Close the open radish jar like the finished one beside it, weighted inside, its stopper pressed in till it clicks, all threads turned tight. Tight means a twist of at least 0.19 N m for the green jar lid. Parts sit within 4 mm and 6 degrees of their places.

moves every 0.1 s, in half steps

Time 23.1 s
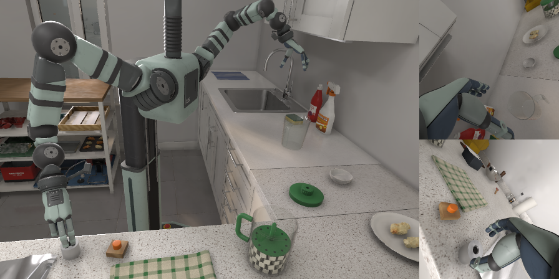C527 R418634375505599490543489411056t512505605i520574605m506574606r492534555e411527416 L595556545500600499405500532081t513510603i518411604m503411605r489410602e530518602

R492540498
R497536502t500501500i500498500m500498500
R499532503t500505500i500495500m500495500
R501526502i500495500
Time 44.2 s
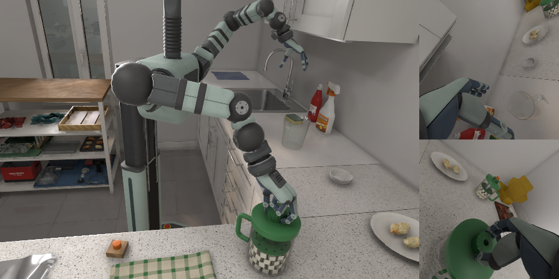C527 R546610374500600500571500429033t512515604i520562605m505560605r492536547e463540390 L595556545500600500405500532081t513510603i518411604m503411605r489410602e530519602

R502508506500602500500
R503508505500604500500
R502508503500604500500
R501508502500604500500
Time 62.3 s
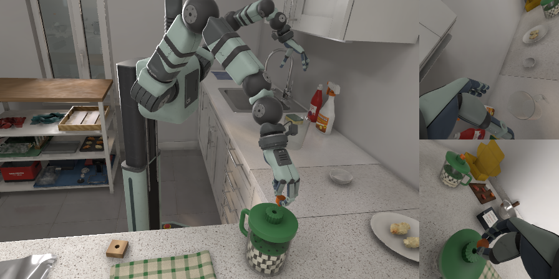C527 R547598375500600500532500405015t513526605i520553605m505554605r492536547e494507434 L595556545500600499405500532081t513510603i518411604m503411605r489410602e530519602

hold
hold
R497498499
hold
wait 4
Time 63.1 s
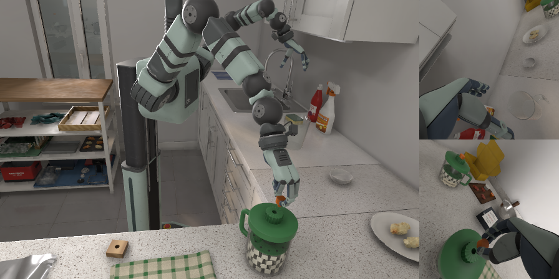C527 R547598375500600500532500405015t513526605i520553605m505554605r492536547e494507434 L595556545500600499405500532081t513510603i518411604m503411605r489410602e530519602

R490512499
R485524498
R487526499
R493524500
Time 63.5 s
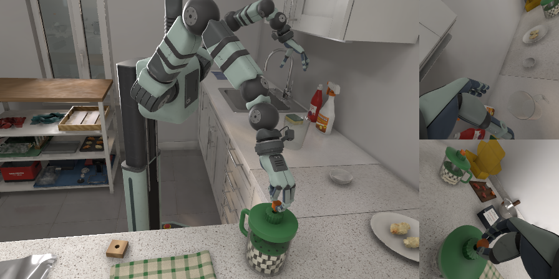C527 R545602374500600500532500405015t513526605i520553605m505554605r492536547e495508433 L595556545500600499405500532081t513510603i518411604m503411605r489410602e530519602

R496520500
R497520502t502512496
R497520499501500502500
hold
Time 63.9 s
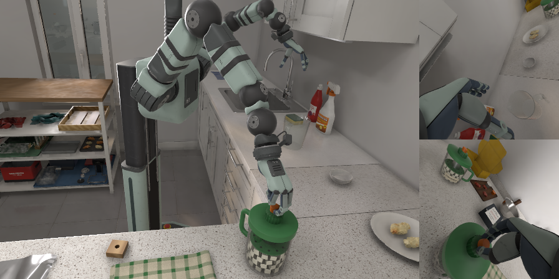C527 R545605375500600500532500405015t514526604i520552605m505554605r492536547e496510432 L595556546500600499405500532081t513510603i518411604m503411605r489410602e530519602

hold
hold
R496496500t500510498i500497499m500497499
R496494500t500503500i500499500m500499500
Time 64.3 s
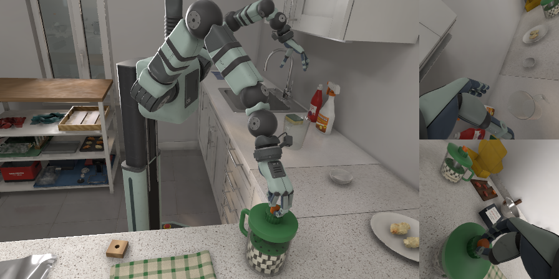C527 R545606375500600500532500405015t514525604i520552605m505553605r492536547e496510432 L595556546500600499405500532081t513510603i518411604m503411605r489410602e530519602

Rt500499500i499500500m500500499
Ri499500500m500500499
Rt500499500i500501500m500501500
hold
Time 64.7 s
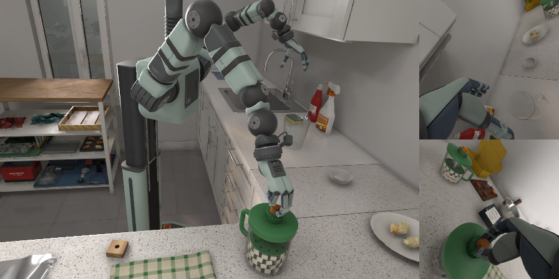C527 R545606375500600500532500405018t515523605i519553605m505554605r492536547e496509432 L595556545500600499405500532081t513510603i518411604m503411605r489410602e530519602

Rt499497499i500503499m500503500
R498496501t499494500i500507500m500506500r500499502
R498492501m500506500r500499504
R498484501t498503500i500499500m500498500r500498508
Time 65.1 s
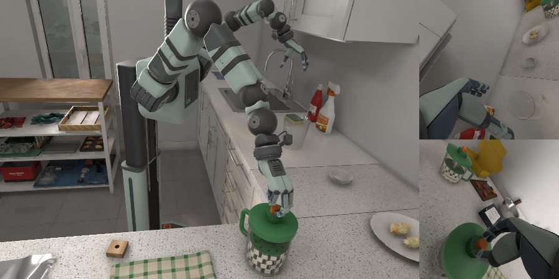C527 R545605375500600500532500405028t514518605i520560605m505559605r492535549e496509432 L595556545500600499405500532081t513510603i518411604m503411605r489410602e530519602

R497480499t499507500i500495500
R497480499
R498486501t500506500i500495500m500496500
Rt500505500i500495500m500496500
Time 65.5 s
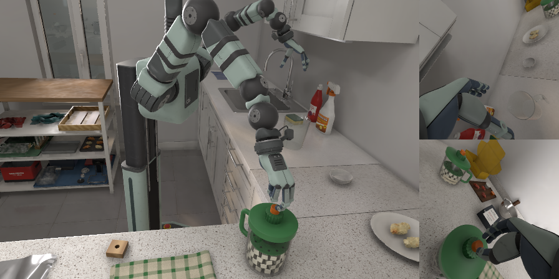C527 R545601375500600500532500405017t513525605i520554605m505555605r492534555e494507433 L595556545500600499405500532081t513510603i518411604m503411605r489410602e530519602

Rt500505500i500495500m500496500
R497500499t500505500i500495500m500495500
R497502499t500505500i500495500m500496500
R497504499t500505500i500495500m500495500
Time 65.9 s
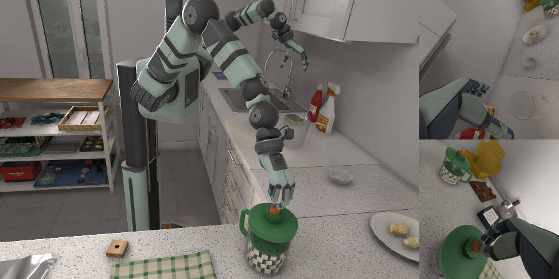C527 R545601375500600500532500405005t513531605i520548606m505549605r492534555e494507433 L595556545500600499405500532081t513510603i518411604m503411605r489410602e530519602

Rt499505500i500494500m500495500
Rt499505500i500495500m500495500
Rt500503499m500497500
Rt501506498i499496499m500498499
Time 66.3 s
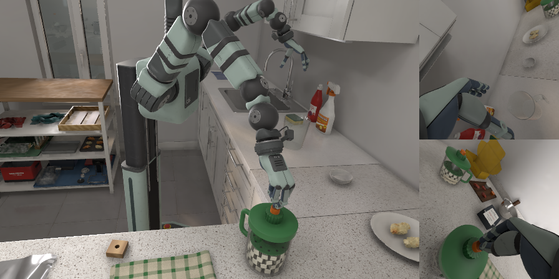C527 R545602375500600500532500405000t512535605i520543606m505544605r492534555e494508433 L595556545500600499405500532081t513510603i518411604m503411605r489410602e530519602

Rt501508497i499495498m500497498r500500498
R496502500t500506499i499497499m500498499
R496506500r500500497
R498512501
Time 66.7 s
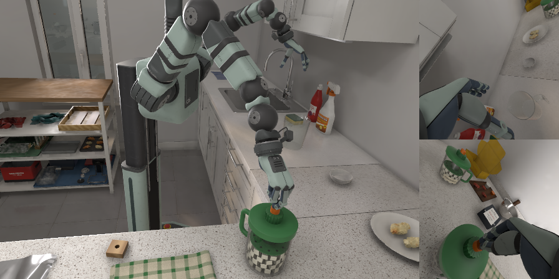C527 R545603375500600500532500405000t512537605i520543606m505544605r492534553e495508433 L595556545500600499405500532081t513510603i518411604m503411605r489410602e530519602

R498514501t501503499r500501498
R497516499r500501500
R497522499t501505498i499496499m500497499
R497528499t501507497i499495498m499496498
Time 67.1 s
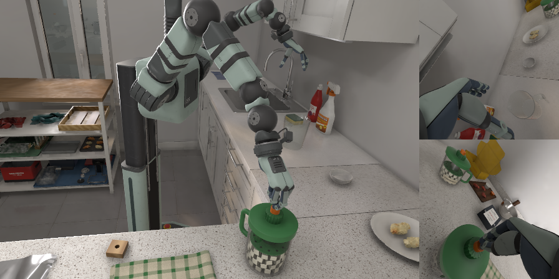C527 R545603375501600499532499405000t512536605i520542606m505543605r492535552e496509432 L595556546500600499405500532081t513510603i518411604m503411605r489410602e530518602

R497532499r500500499
R497534499m500497499
R496534498t502509497i499497499m500496498r500500498
R496536498t503510497i499497499m500495498r500500498
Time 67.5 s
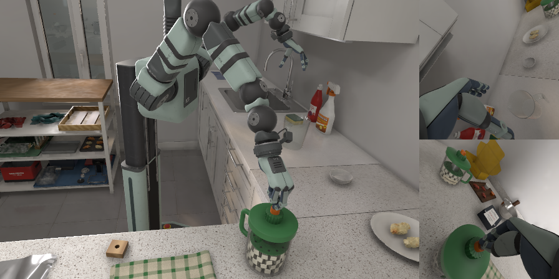C527 R545603375501600499532498405000t511538604i520540605m505543605r492535551e496509432 L595556547500600499405500532081t513510603i518411604m503411605r489410602e530518602

R496538498r500500498
Rt502509497m500496498r500501498
Rt502507498i499497499m500497499
Rt502506498r499500500
Rr500500501
hold
R495530496t502510496i499495498m499495498r500500501
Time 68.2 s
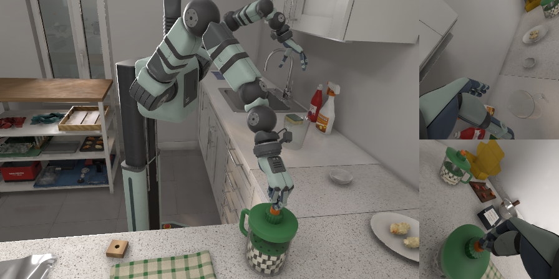C527 R545603375502600499532498405000t511538604i520541605m505544605r492535550e496509432 L595556547500600499405500532081t513510603i518411604m503411605r489410602e530518602

R495506496t503518492i497491496m499491496
R495492496t503517492i498493496m499492496
R495490496t501501498i501505500m500505499r500499502
R494490502t501478502i502522502m501522501r500499504
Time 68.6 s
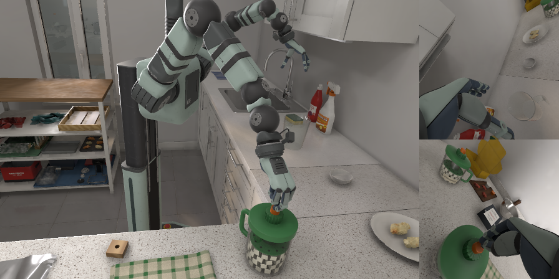C527 R545603374500600500532501405000t512540603i520542605m504544605r491535550e495508433 L596556545500600500405500532081t513510603i518411604m503411605r489410602e530519602

Rt500467502i500528501m501527501r500499505
Rt500470501i501525500m501523501
R498498501i498514498
Ri499506499
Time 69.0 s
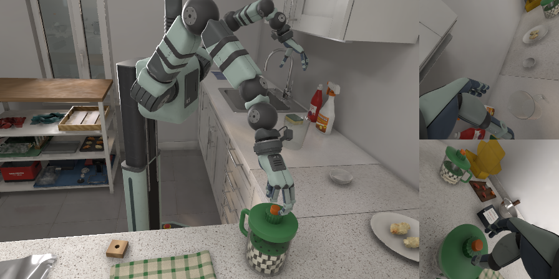C527 R544602375500600500532500405051t512508605i521571605m506572606r491534555e494508433 L595556546500600499405500532081t513510603i518411604m503411605r489410602e530519602

hold
hold
hold
hold
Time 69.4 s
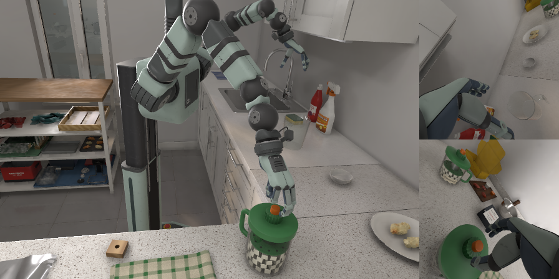C527 R545602374500600500532500405053t512507604i520573605m506572606r491534555e494508433 L595556545500600500405500532081t513510603i518411604m503411605r489410602e530518602

hold
hold
hold
hold
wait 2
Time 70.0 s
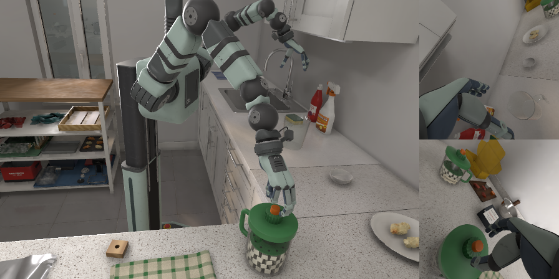C527 R545602374500600500532500405053t512507604i520573605m506572606r491534555e494508433 L595556545500600499405500532081t513510603i518411604m503411605r489410602e530519602

R497504499
R497508499
R498512501
R498514501
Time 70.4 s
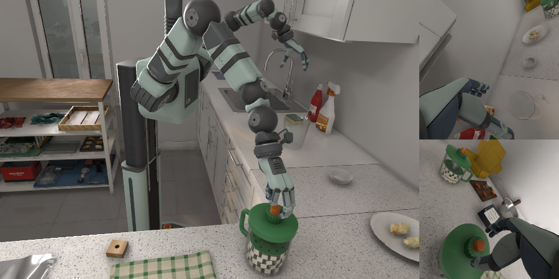C527 R545604374500600500532500405053t512507604i520573605m506572606r491534555e495508432 L595556545500600499405500532081t513510603i518411604m503411605r489410602e530519602

R497516499
R497516499
R498516501
R497518502
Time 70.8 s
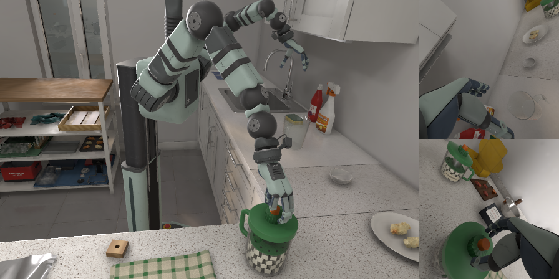C527 R545607374500600500532500405053t512507604i520573605m506572606r491534555e497510431 L595556545500600499405500532081t513510603i518411604m503411605r489410602e530519602

R497518499
R497516499t500504500i500497500m500497500
R498510501t500506500i500495500m500495500
R498506501t500506500m500495500
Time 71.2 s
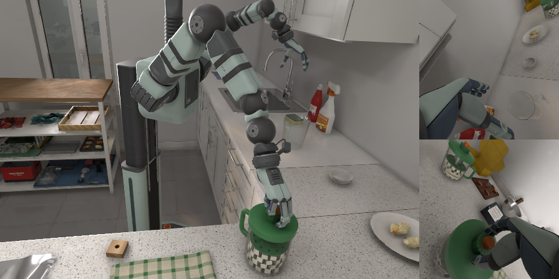C527 R545611375500600500532500405046t512510604i520569605m506569606r491534555e498512430 L595556545500600499405500532081t513510603i518411604m503411605r489410602e530519602

Rt500505500i500495500m500494500
Rt500504500i500495500m500494500
Rt500499500i500495500m500494500
Ri500495500m500494500
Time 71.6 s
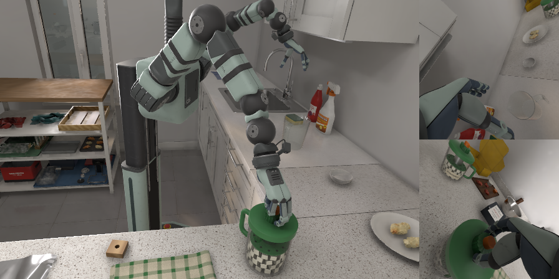C527 R545611375500600500532500405039t512512605i520564605m506563606r491534555e499512430 L595556546500600499405500532081t513510603i518411604m503411605r489410602e530519602

Ri500495500m500499499
Ri500494500
Rt501511499i499495499m499493498
Rt502525495i498490497m499487496r500500498
Rt502526494i498488497m499487496
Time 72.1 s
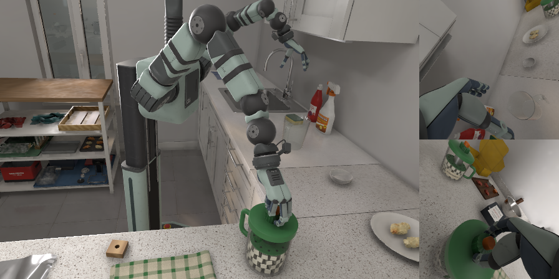C527 R545611374500600500532500405035t513513604i520561605m505561605r491534555e498512430 L595556545500600500405500532081t513510603i518411604m503411605r489410602e530519602

Rt502526494i498486497m500486496r500500497
R496500500
R496506500t501525494r500500498
R496512500t501527493i499486496m499485495r500500498
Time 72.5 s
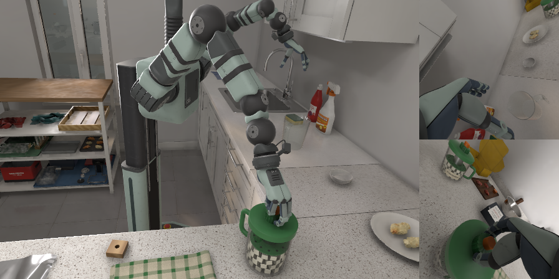C527 R545611374500600500532499405034t513514605i520561605m505561605r492534552e499512430 L595556546500600499405500532081t513510603i518411604m503411605r489410602e530519602

R497518502t502530491i499484496m499484494r500500498
R497522502501502502500t502534489i498483495m499482493r500500498
R496524500501510502500t502535488i498483495r500501498
R496526500503516501500r500501498
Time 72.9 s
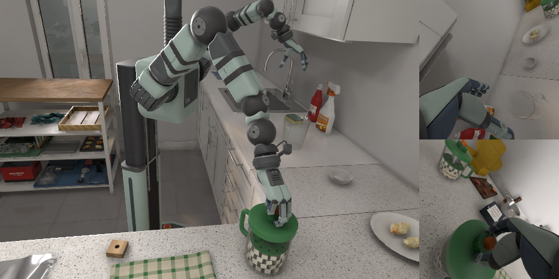C527 R545612374501600499527498404033t511514604i520560605m504560605r491534549e500513430 L595556546500600499405500532081t513510603i518411604m503411605r489410602e530518602

R494528502504520502500t504535488r500501498
R494528502502520503500
R493528500502518503500
R491530501504518502500
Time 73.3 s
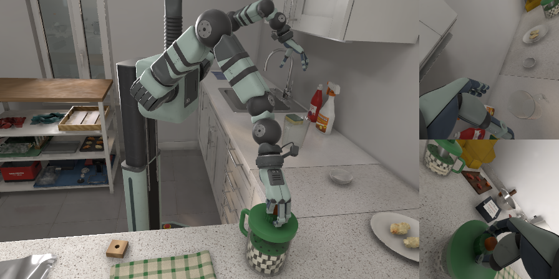C527 R545612374501600498514498401033t507514604i521559605m505561605r491535548e503515432 L595556546500600499405500532081t513510603i518411604m503411605r489410602e530518602

R491530501504520502500r500501499
R491530501504520502500
R491530501504514502500
R489530502502510503500
